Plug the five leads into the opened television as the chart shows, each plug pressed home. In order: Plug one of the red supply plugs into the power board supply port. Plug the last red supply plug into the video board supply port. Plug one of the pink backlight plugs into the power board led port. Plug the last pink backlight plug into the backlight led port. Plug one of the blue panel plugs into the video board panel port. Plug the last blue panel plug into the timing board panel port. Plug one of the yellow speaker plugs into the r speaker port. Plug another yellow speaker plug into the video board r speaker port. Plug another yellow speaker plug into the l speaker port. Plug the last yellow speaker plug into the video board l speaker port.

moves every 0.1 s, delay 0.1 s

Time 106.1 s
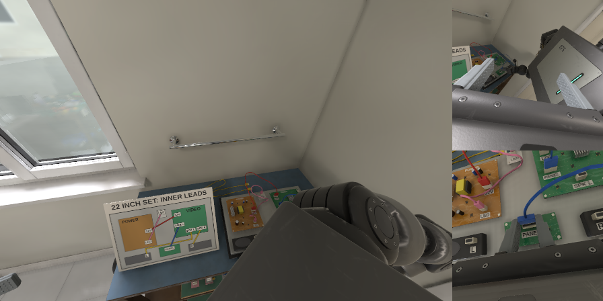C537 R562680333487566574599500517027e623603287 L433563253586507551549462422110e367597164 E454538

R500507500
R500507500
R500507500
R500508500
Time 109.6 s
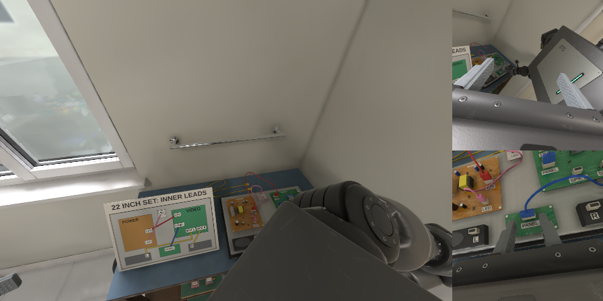C537 R564674325487566574598500518040e626599279 L433563253586507551549462422110e367597164 E454538

R478465540513485490500e500500513
R473471553518480485500e495508528
R472478555520477480500
R472483554519478476500
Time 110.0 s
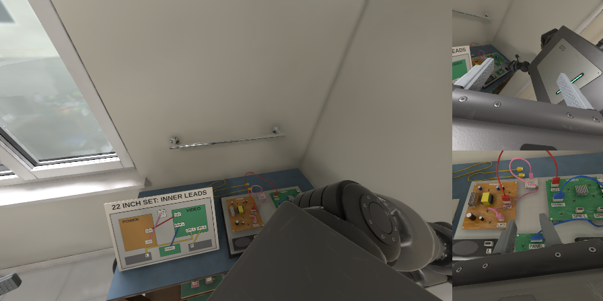C537 R555661340479554581591480537040e625600287 L433563253586507551550462422110e367597164 E454538

R471486553517479471500
R471490552513481467500
R471495551508483464500
R473500548502485462500
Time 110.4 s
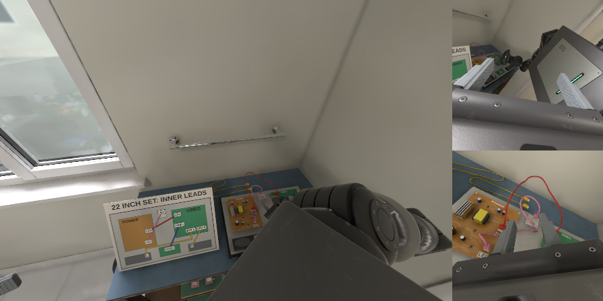C537 R543656362476546585560438551040e618607302 L433563253586507551550462422110e367597164 E454538

R476504543496487462500
R478506539491488462500e466517545
R480508534487490464500e463516543
R482510529483492465500e458527525
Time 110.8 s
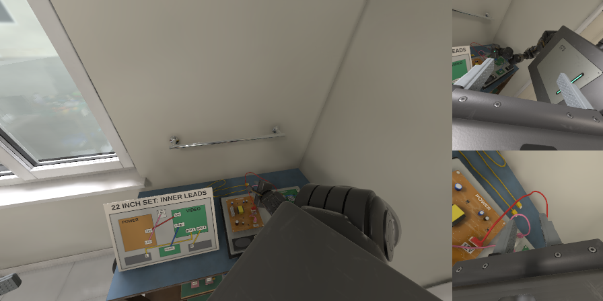C537 R534658379489561578512422562040e604615318 L433563253586507551550462422110e367597164 E454538

R486512524480494467500e452534513
R488514519478495469500e445533516
R489515516477497471500e442525524
R490516515476498473500e441517528
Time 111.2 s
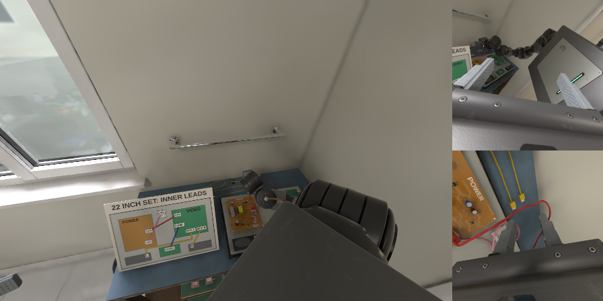C537 R528663389515579559475445580040e584627326 L433563253586507551550462422110e367597164 E454538

R491518513476499475500
R492520511477500477500
R494522508480501481500
R496524507485502486500
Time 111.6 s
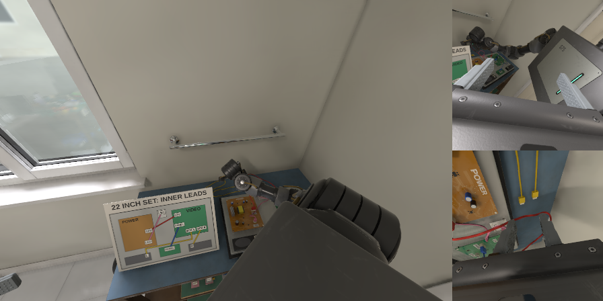C538 R525670394544584532462485591040e562630335 L433563253586507551550462422110e367597164 E454538

R497526505490501491500
R499523503
R501516502
hold
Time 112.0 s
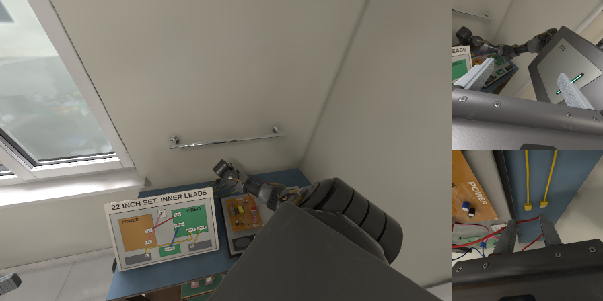C538 R524680396553582521462501593040e554631335 L433563253586507551550462422110e367597164 E454538

R501502500
R500500500
hold
hold
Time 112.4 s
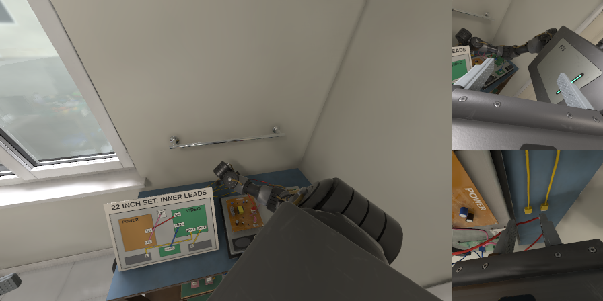C537 R524681396553582522462500593040e554631335 L433563253586507551549462422110e367597164 E454538

hold
R494503500500500499486
R489507500500501498500
R487512502501503497500
R492515503502505495500
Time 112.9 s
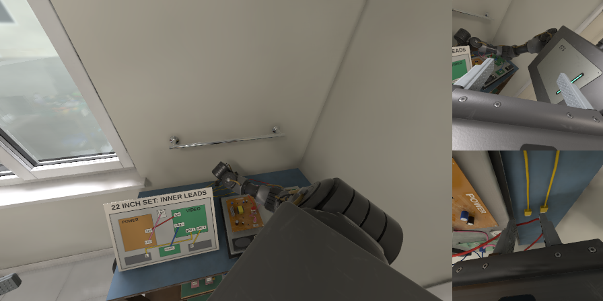C537 R521683397555581521463500593027e549631336 L433563253586507551550462422110e367597164 E454538

R505514505503507493500
R518512506503507492500
R526510506502506493500
R526509506502504495500
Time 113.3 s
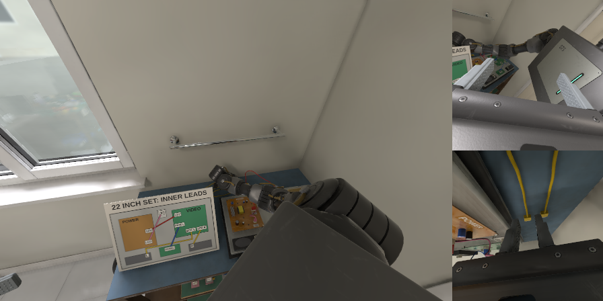C537 R525689398564574519471501596026e546630338 L433563253586507551549462422110e367597164 E454538

R524508505
R521508504
R517508503500500500500
R514508503
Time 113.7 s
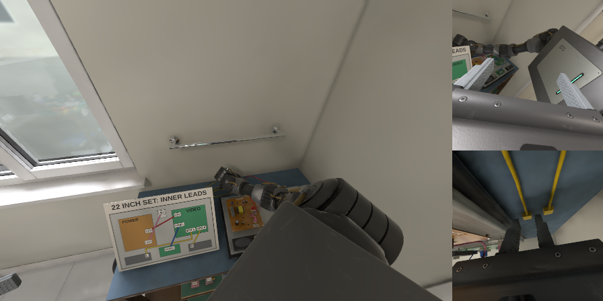C537 R534692400567572518474500597026e549630338 L433563253586507551549462422110e367597164 E454538

R510507502
R507506501
hold
hold
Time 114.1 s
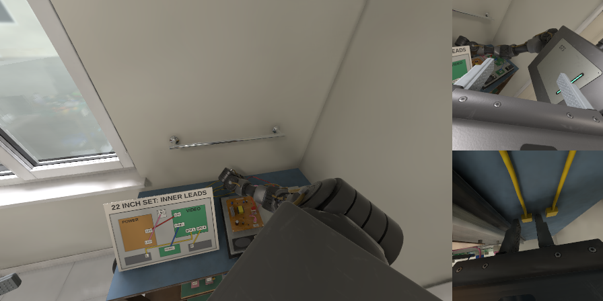C537 R538695401567572518474500597026e549631337 L433563253586507551549462422110e367597164 E454538

hold
hold
hold
hold
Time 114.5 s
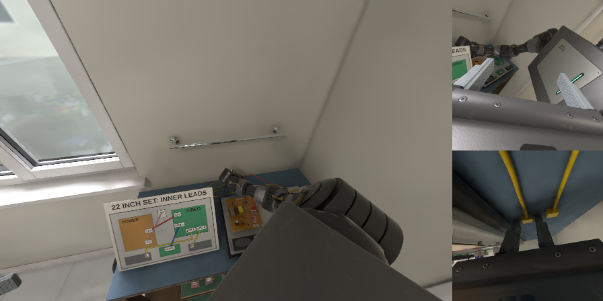C537 R538695401567572518474500597026e549631337 L433563253586507551549462422110e367597164 E454538

hold
hold
hold
hold
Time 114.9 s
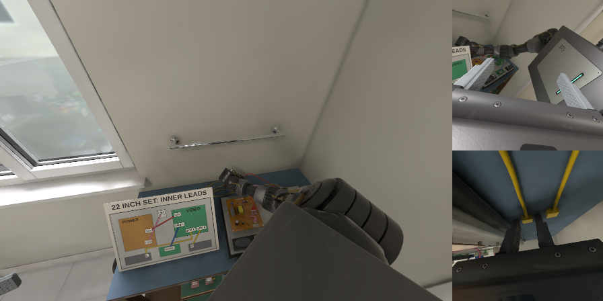C537 R538695401567572518474500597026e549631337 L433563253586507551549462422110e367597164 E454538

hold
hold
hold
hold
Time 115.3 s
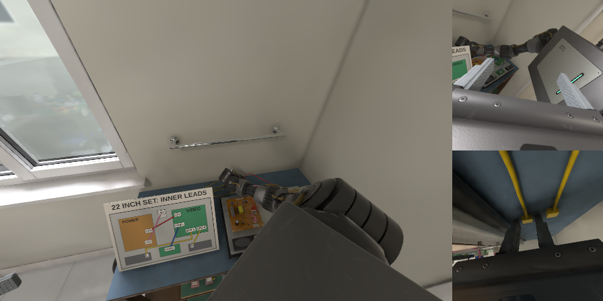C537 R538695401567572518474500597026e549631337 L433563253586507551549462422110e367597164 E454538

R500500500500500500474
hold
hold
hold
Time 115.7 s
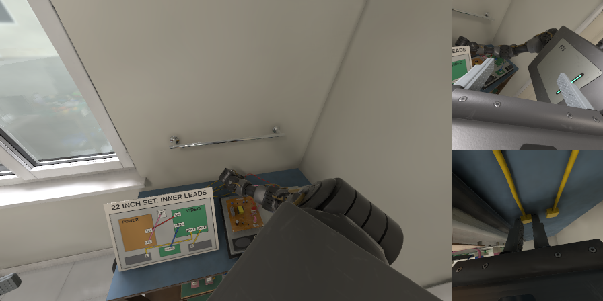C537 R538695401567572518474500597016e549631337 L433563253586507551549462422110e367597164 E454538

R497496499
R491486498501500501500
R484478498504499504500
R479476498510497510500
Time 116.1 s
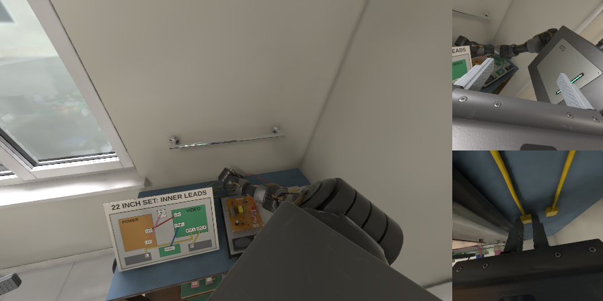C537 R535691401566572519474499597016e551630337 L433563253586507551549462422110e367597164 E454538

R476477498515496516500
R475478499520495520500
R475478502523495522500
R475478503525496523500
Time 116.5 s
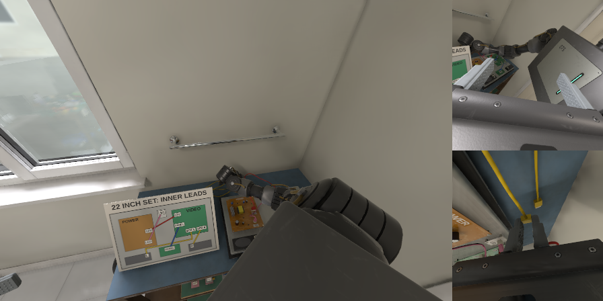C537 R525682400547579539472471592016e563630335 L433563253586507551549462422110e367597164 E454538

R475476504525496525500
R476473504525496525500
R477469505524497526500e525475515
R479465509523497527500e519477515
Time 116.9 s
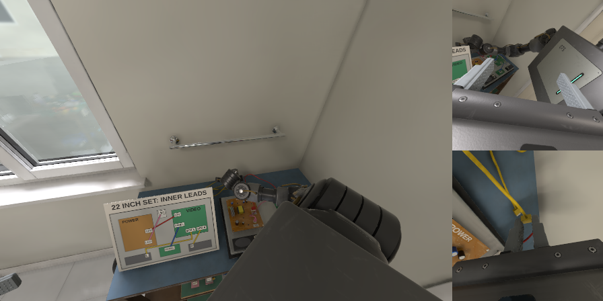C537 R516672402519571568484434573016e575622338 L433563253586507551549462422110e367597164 E454538

R485467513518498527500e520486502
R495472520512499524500e526496486
R503476525506499521500
R513481528503500520500
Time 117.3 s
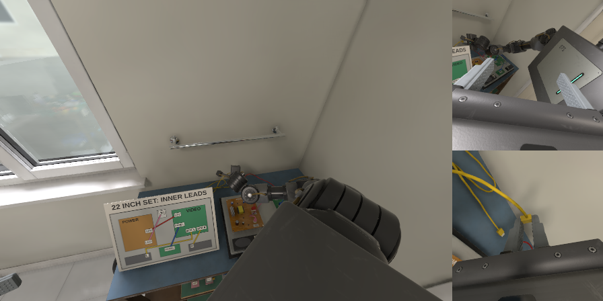C537 R511660408495557582509418557016e584620334 L433563253586507551549462422110e367597164 E454538

R529487532499504519500
R545493535496507520500
R556497533496510521500
R562497528499513523500
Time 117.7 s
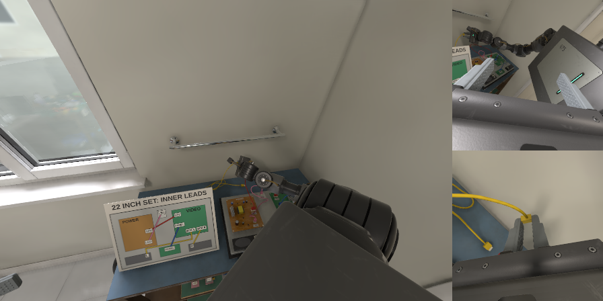C537 R523655421485555582534425557016e593621325 L433563253586507551549462422110e367597164 E454538

R565494522502514524500
R566490518503513524500
R565485515503511522500
R563481513502510520500
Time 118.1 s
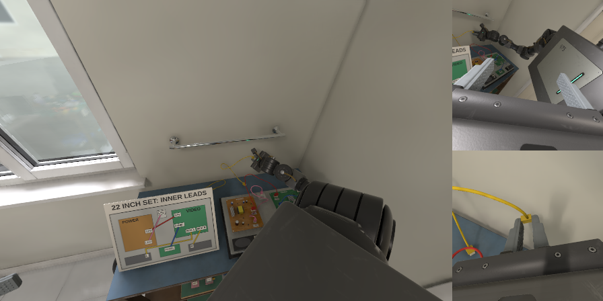C537 R548652429482548586566441547016e601619316 L433563253586507551549462422110e367597164 E454538

R564476510501510518500
R562472508500509517500
R561468506500508516500
R558465505499507515500
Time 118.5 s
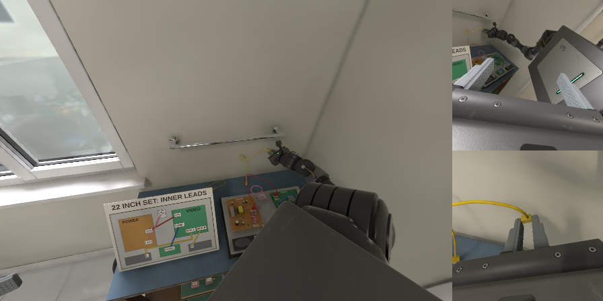C537 R574642433482542589584460536016e609614311 L433563253586507551549462422110e367597164 E454538

R556462504498506514500
R556459503497506513500
R554458500496506512500
R552457498495506511500
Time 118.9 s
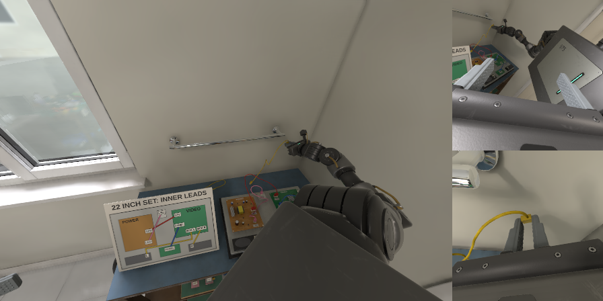C537 R596627434481541589593478530016e617604310 L433563253586507551549462422110e367597164 E454538

R552455494494506510500
R549456488493506508500
R542462474491505506500e514475496
R532472459489504503500e511486489
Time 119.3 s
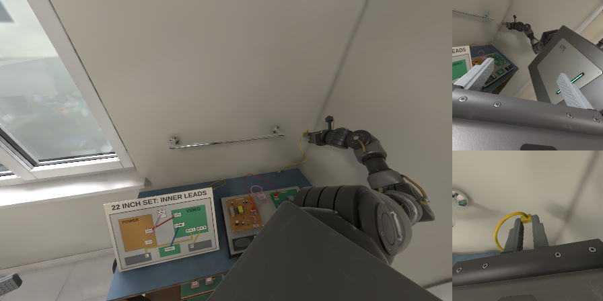C537 R618608429483548586597494523016e623592310 L433563253586507551549462422110e367597164 E454538

R515492445489503501500e508502475
R499511438490502499500e506512463
R487526438491501499500e504518454
R481531439492501499500e502517450
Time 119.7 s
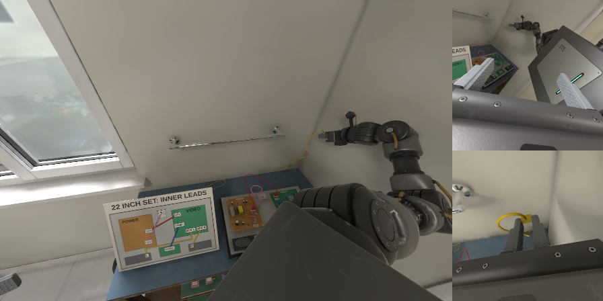C537 R621607409485558580598497520016e625595297 L433563253586507551549462422110e367597164 E454538

R478535441493501500500e498519449
R476536442495500500500
R476537443495500500500
R476537443496500500500
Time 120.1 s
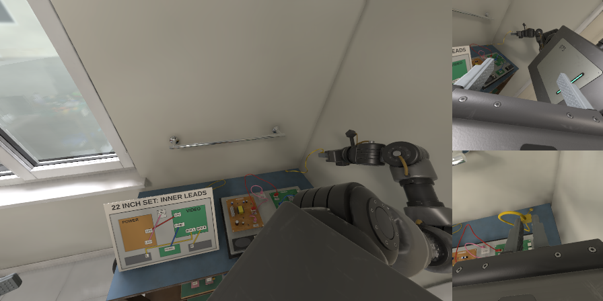C537 R613620386487564575598498518016e623603277 L433563253586507551549462422110e367597164 E454538

R476537443496500500500
R475538444496499500500
R476538445497499500500
R477541446e458528446
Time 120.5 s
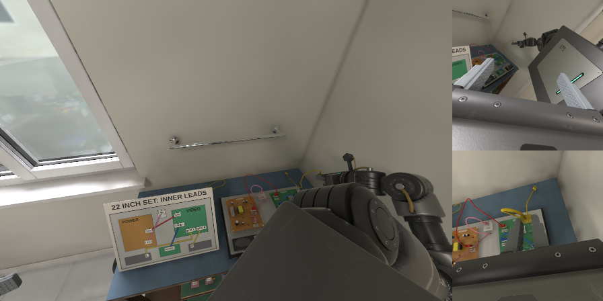C537 R604635364488568572598499518016e614613256 L433563253586507551549462422110e367597164 E454538

R479543448498500501500e450530447
R481545452
R484548459
R487550467
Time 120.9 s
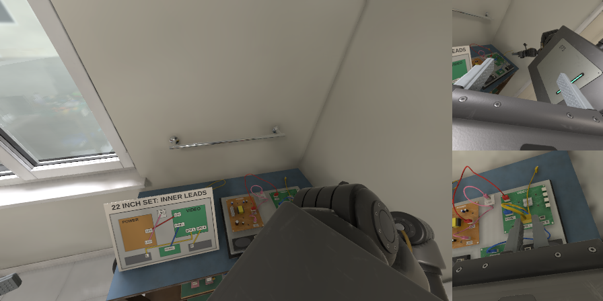C537 R596652343487570571598500518016e592624236 L433563253586507551549462422110e367597164 E454538

R491548477
R495543486
R497535493e474513499
R499526497e482511502
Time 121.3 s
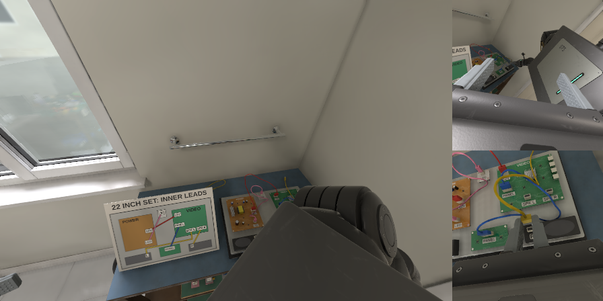C537 R593670335487570571598500518016e576630231 L433563253586507551549462422110e367597164 E454538

R500514499e490506502
hold
hold
hold
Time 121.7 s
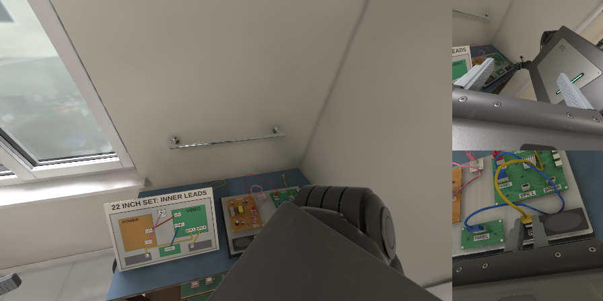C537 R593675334487570570598500518016e574632232 L433563253586507551549462422110e367597164 E454538

hold
hold
hold
hold
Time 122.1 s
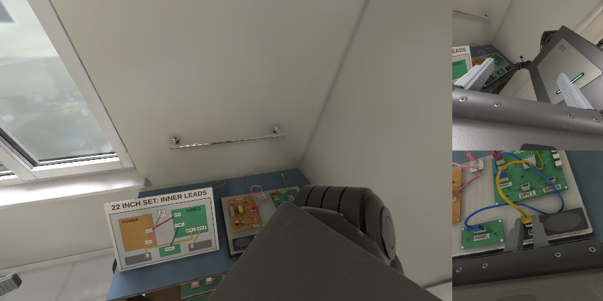C537 R593675335487570570598500518016e574632232 L433563253586507551549462422110e367597164 E454538

hold
hold
hold
hold
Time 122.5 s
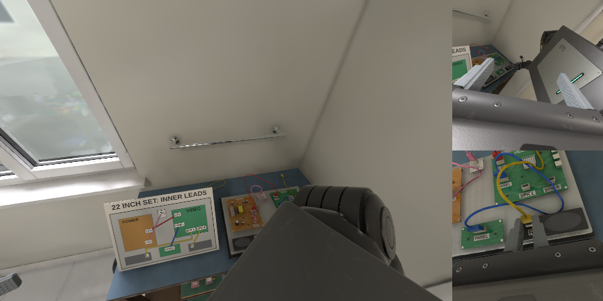C537 R593675335487570570598500518016e574632232 L433563253586507551549462422110e367597164 E454538

hold
hold
hold
hold
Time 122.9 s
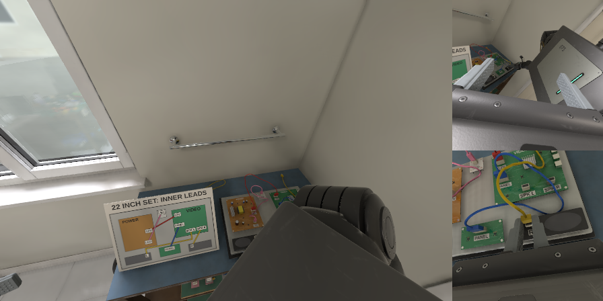C537 R593675335487570570598500518016e574632232 L433563253586507551549462422110e367597164 E454538

hold
hold
hold
hold
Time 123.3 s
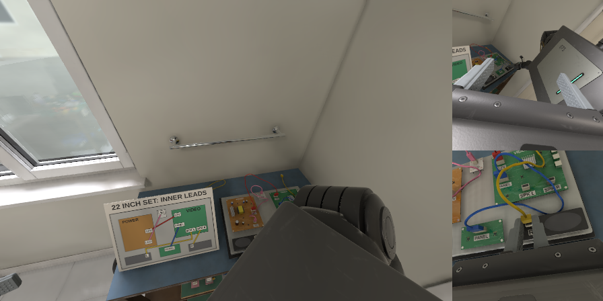C537 R593675335487570570598500518016e574632232 L433563253586507551549462422110e367597164 E454538

hold
hold
hold
hold
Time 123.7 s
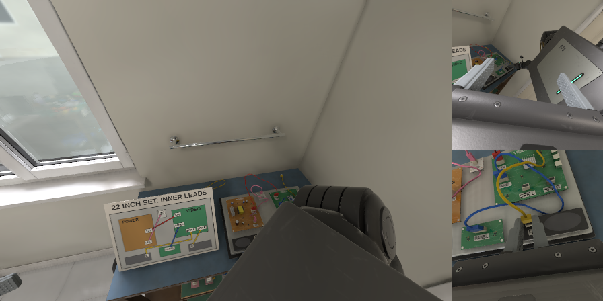C537 R593675335487570570598500518016e574632232 L433563253586507551549462422110e367597164 E454538

hold
hold
hold
hold
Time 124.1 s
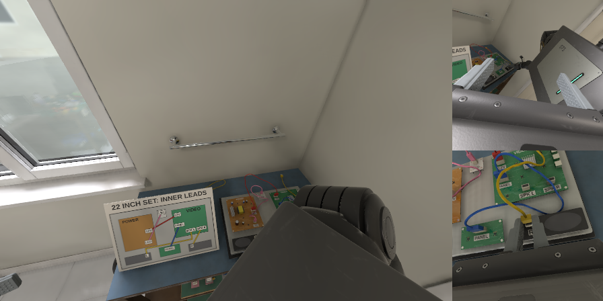C537 R593675335487570570598500518016e574632232 L433563253586507551549462422110e367597164 E454538

hold
hold
hold
R500503501
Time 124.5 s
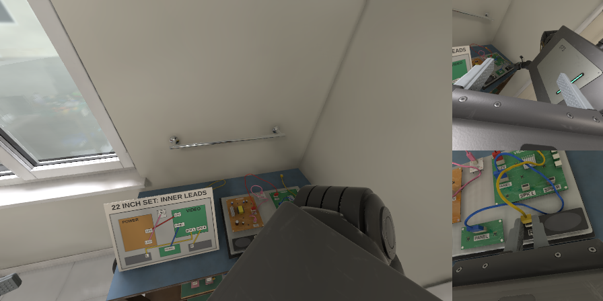C537 R593675335487570570598500518016e574632232 L433563253586507551549462422110e367597164 E454538

R500506501
R499507501
R500507500499500499500
R500507500
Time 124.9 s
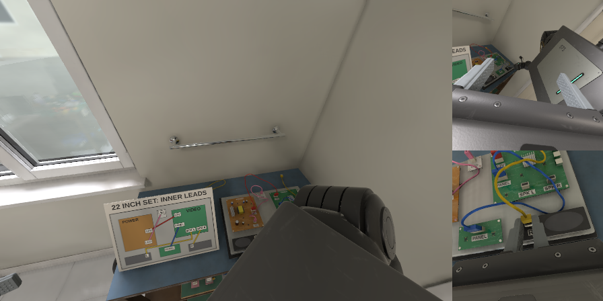C537 R593678335488570570598500518016e573632232 L433563253586507551549462422110e367597164 E454538

R500507500
R500507500
R500507500
R500509500
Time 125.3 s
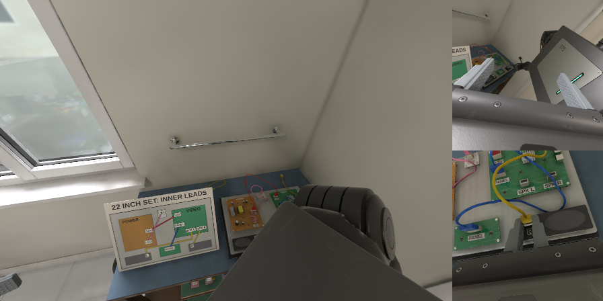C537 R593680335488570571598499518016e572633233 L433563253586507551549462422110e367597164 E454538

R500510500
R500509500
hold
R500503500
